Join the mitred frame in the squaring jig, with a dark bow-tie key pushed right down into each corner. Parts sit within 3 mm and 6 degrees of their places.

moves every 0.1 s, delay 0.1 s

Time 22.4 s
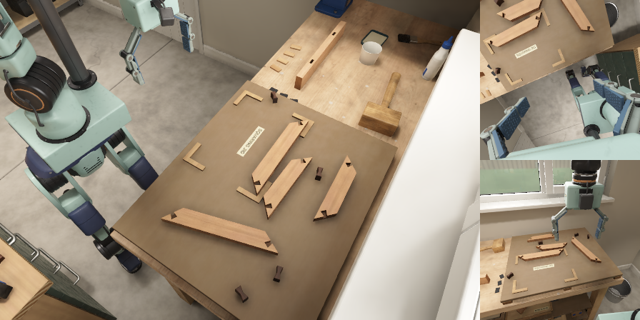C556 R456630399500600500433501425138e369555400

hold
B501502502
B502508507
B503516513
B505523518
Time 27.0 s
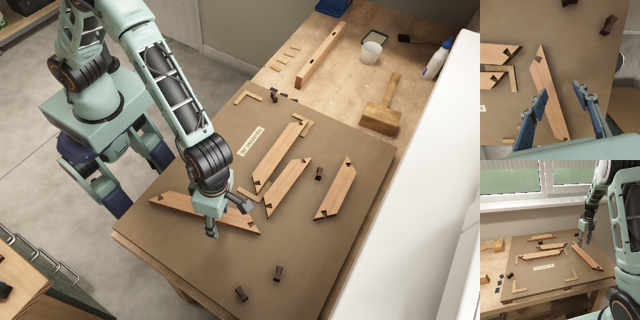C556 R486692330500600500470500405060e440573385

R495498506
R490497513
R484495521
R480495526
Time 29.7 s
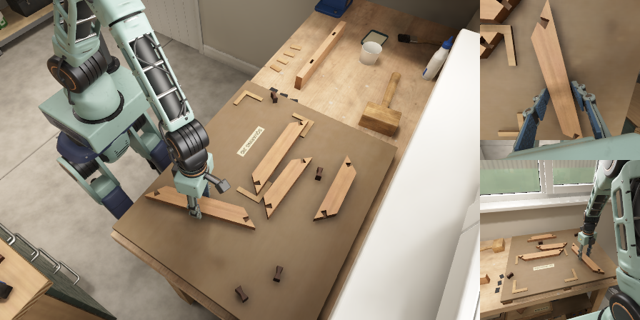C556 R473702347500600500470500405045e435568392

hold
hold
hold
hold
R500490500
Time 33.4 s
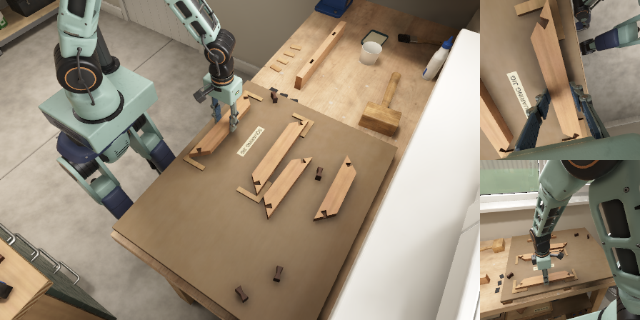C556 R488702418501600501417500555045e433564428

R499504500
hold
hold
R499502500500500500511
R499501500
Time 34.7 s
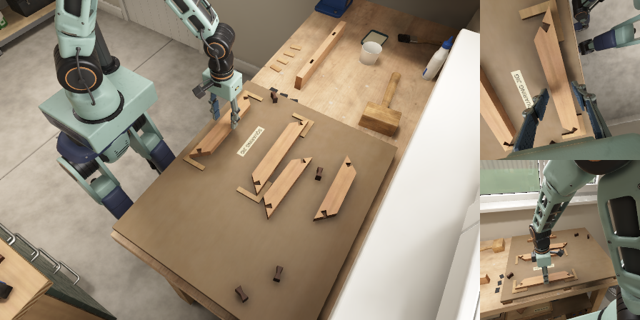C556 R488694417501600501417500555056e427561426

R527476466500501501500
R535490456499502501500e529512497
R540498451e538518496
R540501451500501500500
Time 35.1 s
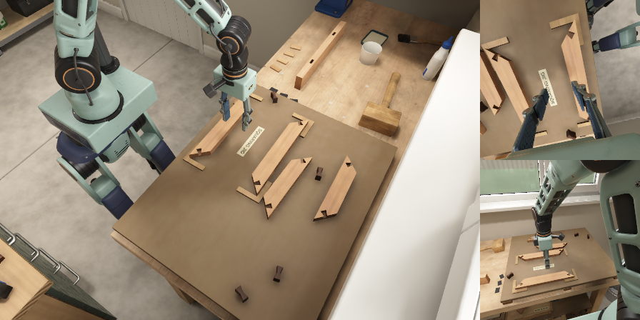C556 R501686401500600501418500557056e437566423

R539501451
R539501451500501500500
R537502454499502500500
R536504456
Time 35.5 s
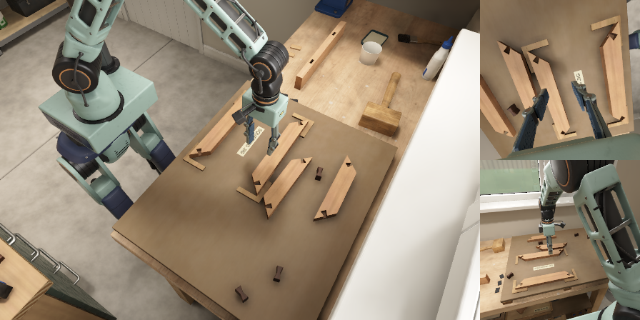C556 R519686380499600501418499558056e453577415

R529509463
R522513472
R514514484
R507513493499501499500
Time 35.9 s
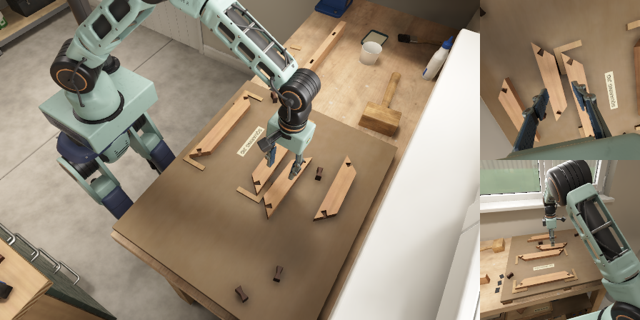C556 R530690365499600500419499559056e463587407

R502508498
hold
hold
R500500500
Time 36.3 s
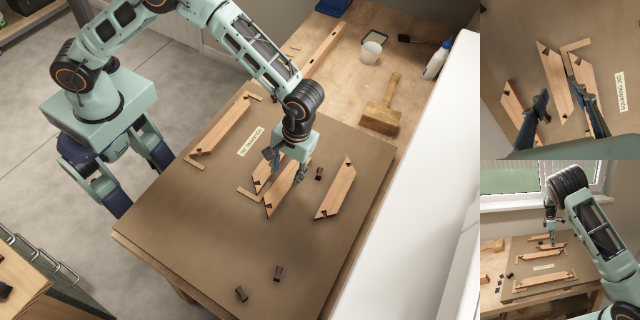C556 R531693364499600500419500559056e464588407

R500501500
R502506500
R503512501
R502517500
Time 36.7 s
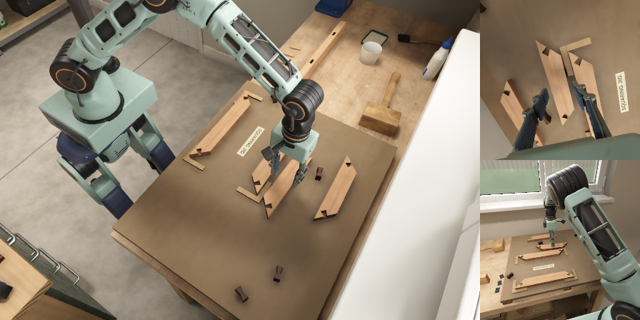C556 R532694364500600500419500559056e465590407

R501518500
R500515500
R500510501
R500505500500500499500
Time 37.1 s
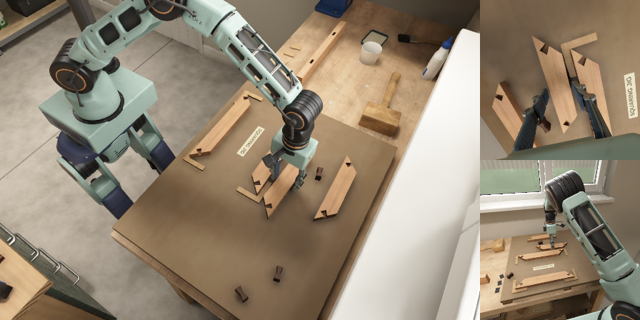C556 R532701364499600500420500559056e467592406

hold
hold
R500500501500500500476
hold
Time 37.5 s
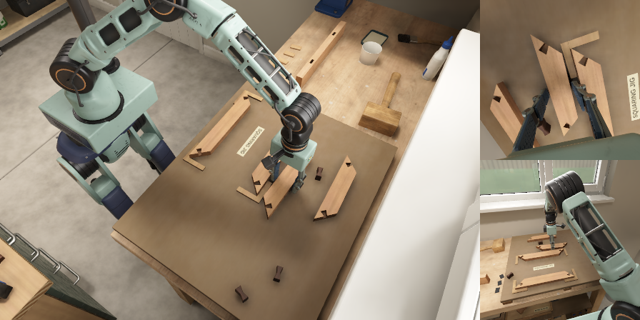C556 R532702364500600500420500559056e467592406

hold
hold
hold
hold
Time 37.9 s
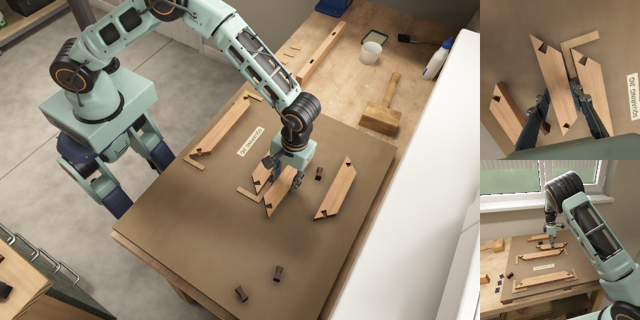C556 R532702364500600500420500559045e467592406

hold
hold
R500490500
R500479501500498500500
R499468508500491500500
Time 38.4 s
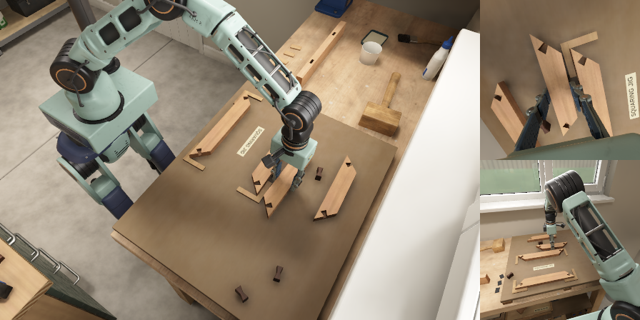C556 R532698364500600500419500559045e466590406

R499466519500482500500
R498474535500474500500
R497486548500469501500
R497495554500467501500
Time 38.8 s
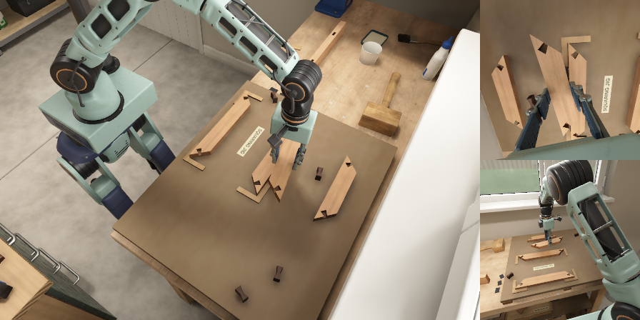C556 R531687378500600500403501526045e459582412

R497498555501467501500
R497499554501467500500
R497499555501466500500
R496500554500467500500
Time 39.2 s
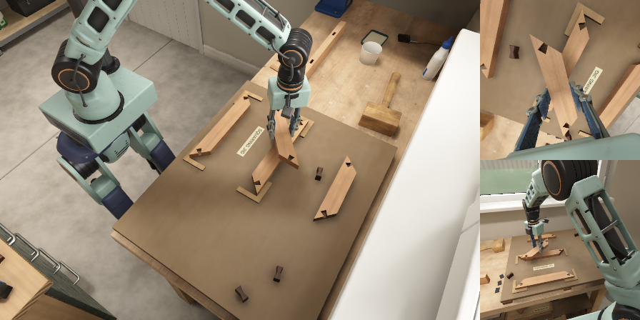C556 R530687402500600500403500475045e454577419

R496500554500467500500
R497503553501468500500
R497506548501471501500
R498512537501475501500
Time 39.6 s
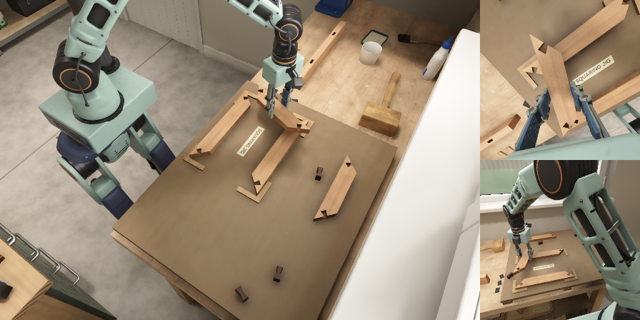C556 R528688425500600500426500433045e452576425

R499515527501480500500
R499516514501486500500
R499513505500491500500
R500507501500495500500
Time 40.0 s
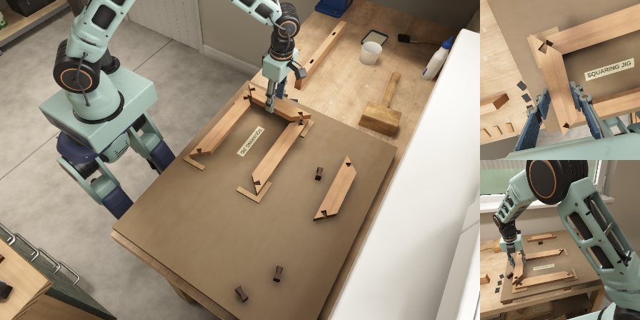C556 R528695433500600500444500417045e454578426

hold
hold
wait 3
R499501501500500499500
R498503502
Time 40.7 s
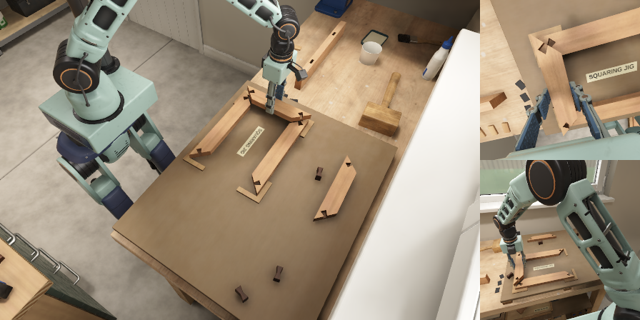C556 R528695433500600500445500416045e455578426

R497505502500500499500
R499505501
R500504500
R500504499
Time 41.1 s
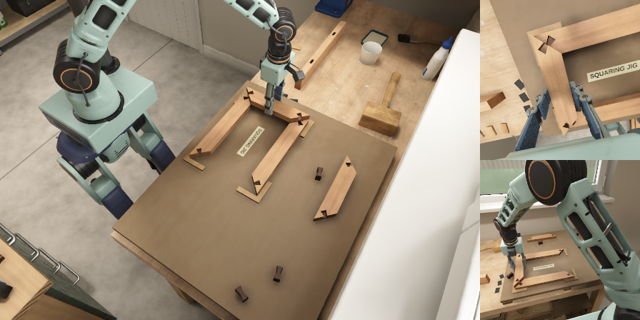C556 R527698433501600500445500416045e455578426

R500505499
R499505499
R499505500
R500504500
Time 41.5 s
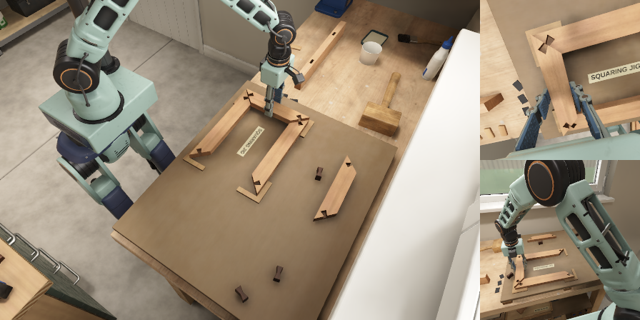C556 R527700433501600500445501416045e455579426

R500504500
R500504500
R500505500
R500505500
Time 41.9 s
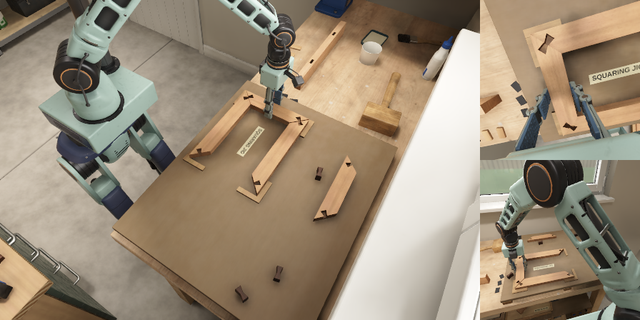C556 R527702433501600500445500416045e456580426

R500503500
hold
hold
R500502500500500500511
R500501500
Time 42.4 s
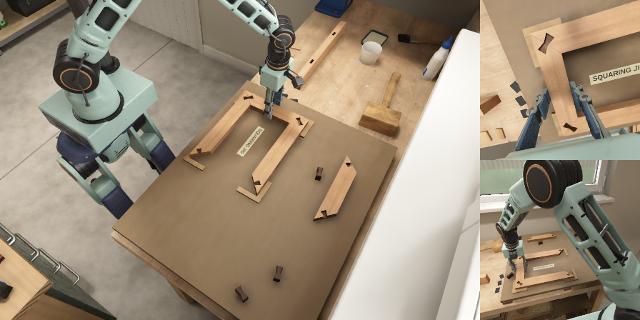C556 R527702433501600500445500416046e457580427

R500500500
R500498500
R500496500
R500493500
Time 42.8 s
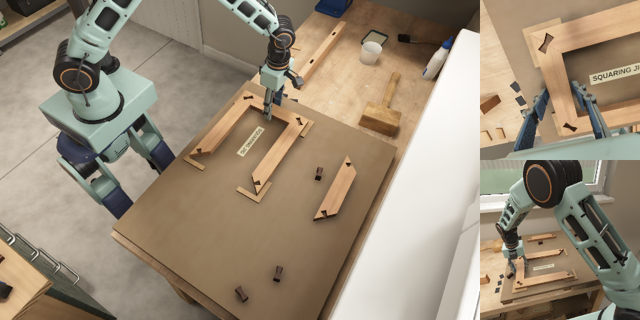C556 R527702433501600500445500416056e456580426

R500487500
R501480499500501500503
R504470493500507500500
R509466485501514499500
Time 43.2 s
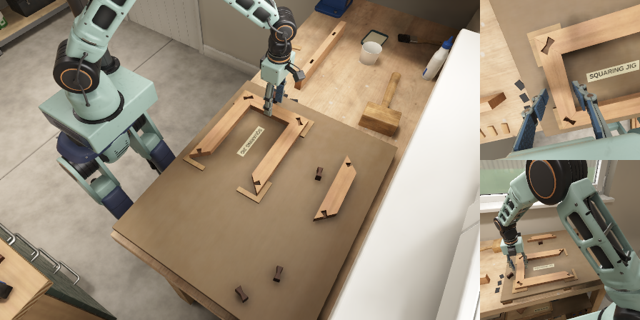C556 R527693432501600500442500419059e453577426

R517473470502521499500
R524486457502525499500
R528496451501527498500
R529499449501528498500
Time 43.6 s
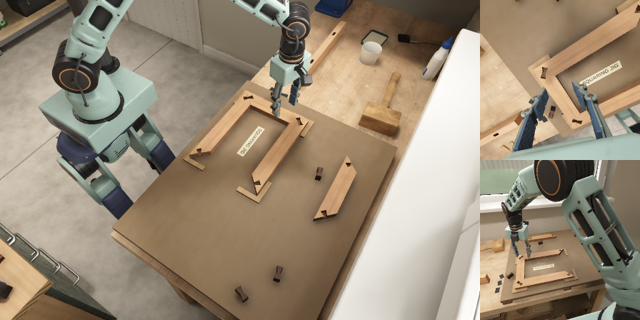C556 R537685415504600501417504445059e456579420

R528500450501528498500
R528501450501528497500
R528501450500528497500
R528500449500528497500
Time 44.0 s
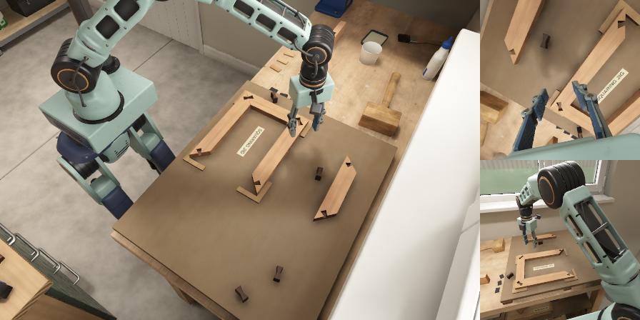C556 R549685393507600501401507485059e464588413

R529501450500527497500
R528501450499527497500
R526502453499526497500
R525503457499524496500
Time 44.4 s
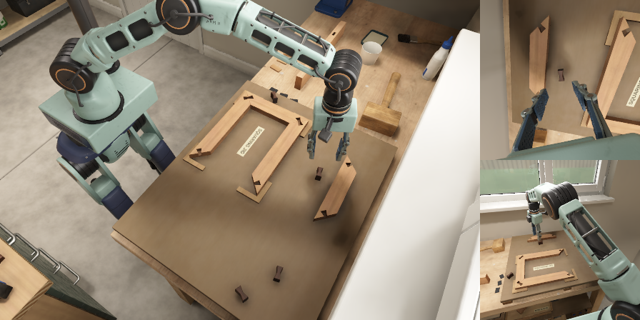C556 R562686372510599497404510526059e474603403

R520507464499520497500
R516510472499516498500
R510511484499512498500
R506511492499508498500
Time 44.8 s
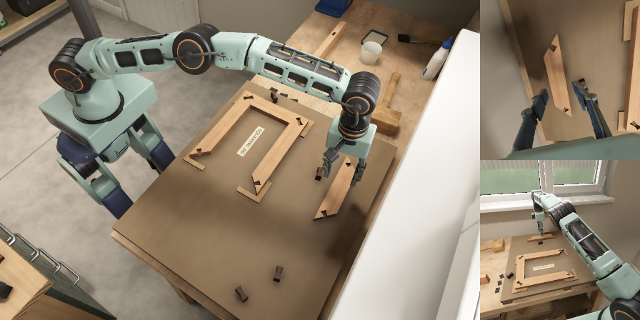C556 R568690359511599494414513549059e478619395

R503506498
hold
R500500500500500500500
hold
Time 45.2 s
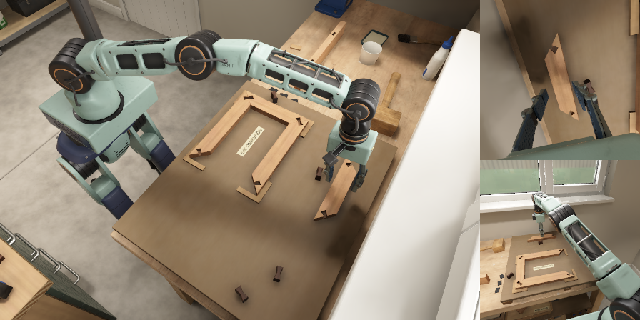C556 R569691359512599493416514552059e479620395

R500500500
R500501500
R501506500
R502512501
R501517501
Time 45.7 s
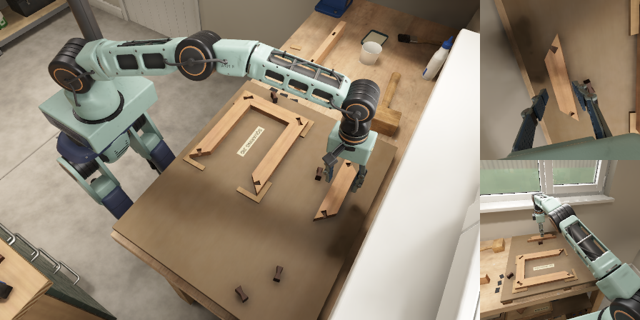C556 R569693359512599493416514552059e479621394

R500519500
R500515500
R501510500
R501505500
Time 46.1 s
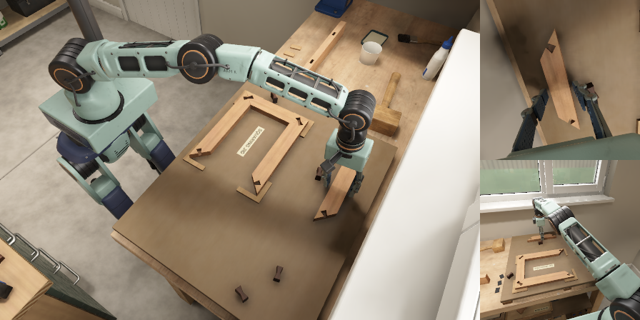C556 R569700359512599493416514552059e480623395

R500502500
hold
R500499500500500500475
R500500500
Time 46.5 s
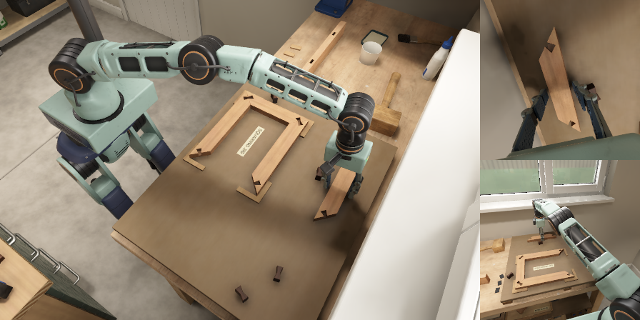C556 R570701359512599493416514552059e480623395

hold
hold
hold
hold
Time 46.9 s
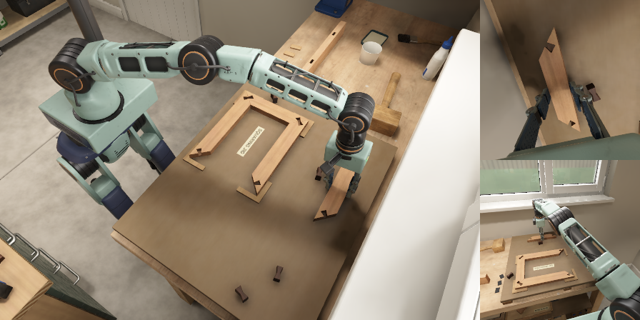C556 R570701359512599493416514552046e480624395

hold
hold
R500489500
R498478500500499500500
R488467502500491500500
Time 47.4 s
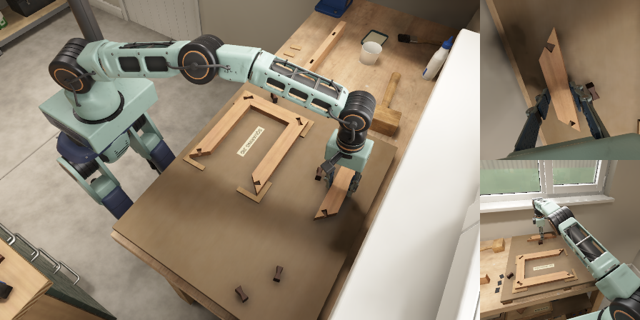C556 R569697359512599493415514551046e479621395

R476464505500482500500
R464472508500478500500e475437518
R456487509500477500500
R450497510500475501500
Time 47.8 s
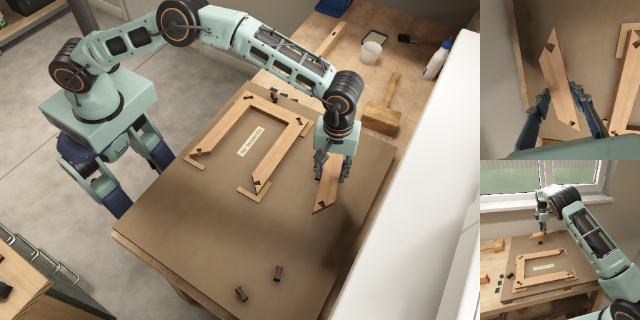C556 R555686362515599497404515523046e469596401

R442499511500471502500
R438500512500469502500
R436500513501469501500
R437500513501469502500
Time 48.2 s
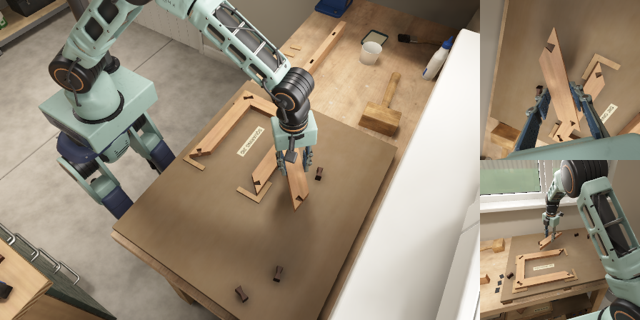C556 R529686367515599502404515479046e451576402

R437500512500469502500
R439501512500469502500
R440502511501470502500
R447507510501472502500
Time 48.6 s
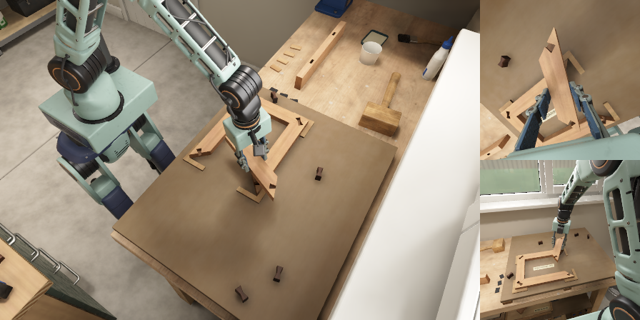C556 R503686372512599508423514438046e433565401

R458514508501477501500
R472517506501483501500
R486517503501488501500
R495513501500492501500
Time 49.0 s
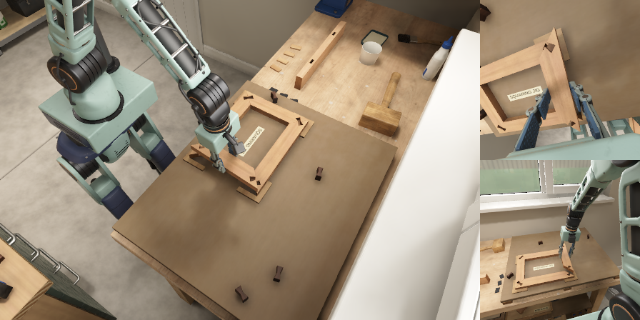C556 R490693375509599512444515419046e429563399

R498506500
hold
hold
hold
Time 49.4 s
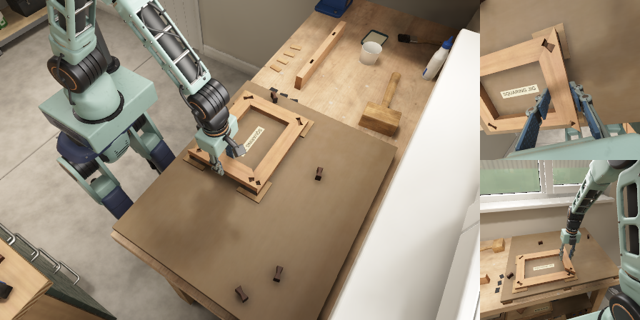C556 R489694375508599512446514417046e430564398

R500501500
R500503500
R500504500
R500505500
R500505500
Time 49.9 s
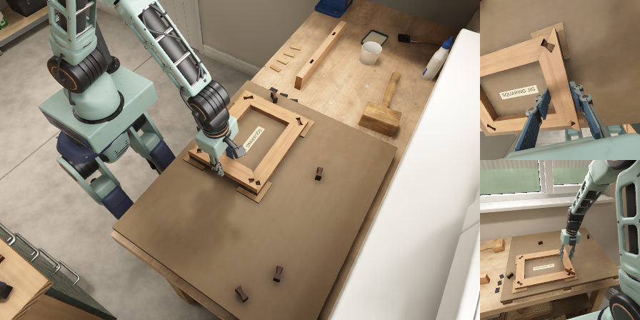C556 R489696375508599512446514417046e431565398

R500505500
R500504500
R500504501
R501505501
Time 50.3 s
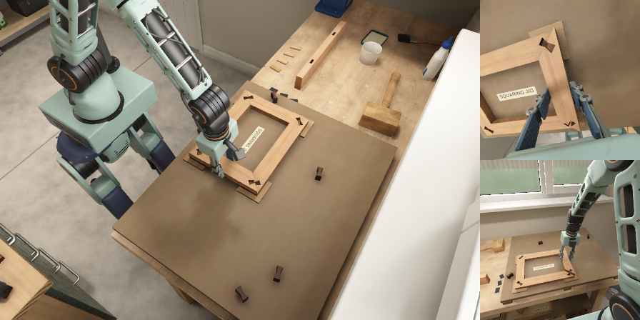C556 R489698375508599512446514417046e432565397

R501505501
R500505500
R499504500
R500504499
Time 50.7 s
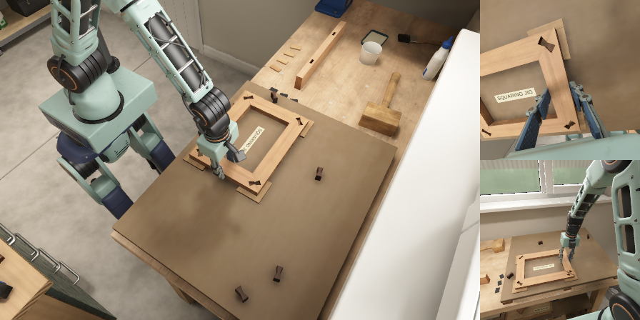C556 R489701375508599512446514417046e434566396

R500505500
R500504500
hold
hold
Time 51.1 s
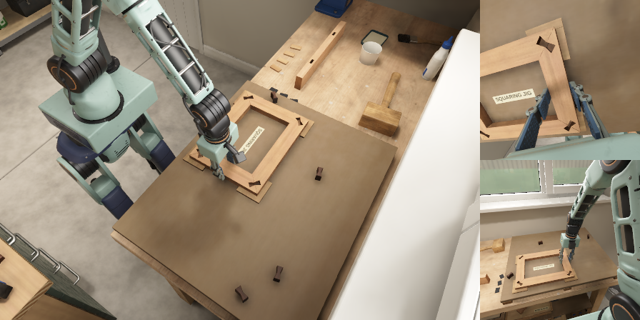C556 R489701375508599511446513417046e434567396

R500502500500500500512
R500501500
R500500500
R499498500
R499495500
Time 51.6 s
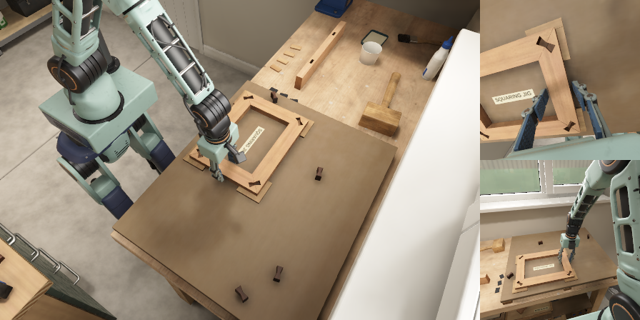C556 R489701375507599511446513417058e434566396

R500493500
R500487500
R500480498500499500489
R501472490500494500500
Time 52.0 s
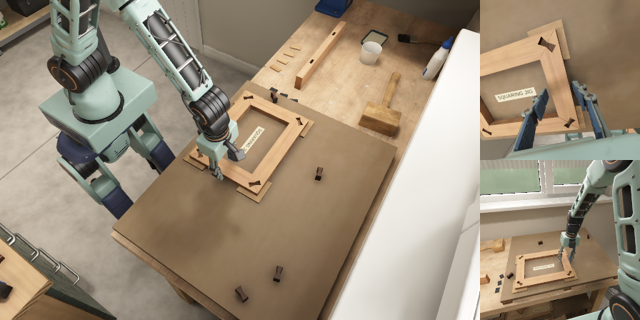C556 R489697375508599511446514417058e431564398

R503468478499489501500
R505477462499484501500
R507488449498480501500
R508497443498478501500
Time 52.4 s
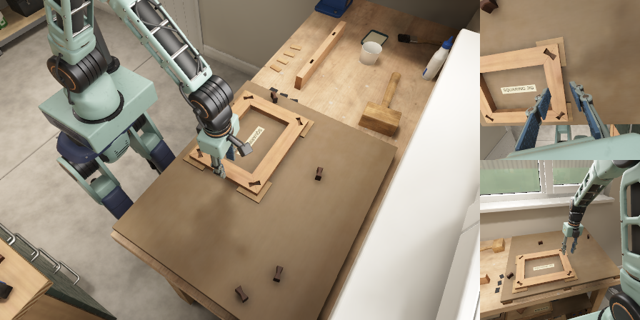C556 R491686363505599511463512408047e430565394

R508500441497478501500
R507501442497479501500
R507501442497479500500
R508501442497479499500
